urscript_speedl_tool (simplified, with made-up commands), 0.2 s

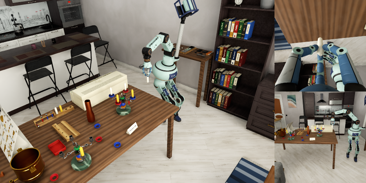R 54 925 1840, 0 100 -1, -16 1 99, 14, tips 0 -14 146, 13 8 146, -14 8 146. Base. Camera 1230, -3 52 85, 100 6 0

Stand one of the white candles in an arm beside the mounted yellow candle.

speedl(in_tool([0.000, 0.000, 0.000, 0.00, 0.00, 0.00]), a=5)
rq_move(255)
set_thumb([0.000, 0.000, 0.000])
set_index([0.000, 0.000, 0.000])
set_middle([0.000, 0.000, 0.000])
set_base([0.300, 0.011, -0.31])
